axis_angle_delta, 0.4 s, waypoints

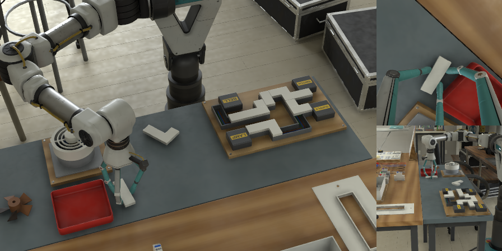R 539 -330 15, 0 -5 -100, 19 -98 5, 37, tips 0 -27 200, 20 13 200, -20 13 199. Camera 1679 -414 1372, -69 17 -70, 27 96 -3

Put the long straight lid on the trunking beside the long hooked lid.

position: -1.8 3.1 3.6; rotation: 0.13 0.11 -0.99 0.5; gripper: 2.2; thumb: 0.0 0.7 -0.1; index: -0.4 -0.7 -0.1; middle: 0.3 -0.5 -0.1
